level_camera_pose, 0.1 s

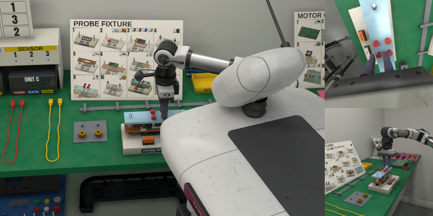R 38 1081 1440, 0 100 0, -12 0 99, 22. Camera 1205, 2 60 80, 100 -3 0
R509770610500600500488500599022

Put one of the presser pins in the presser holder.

R510772610
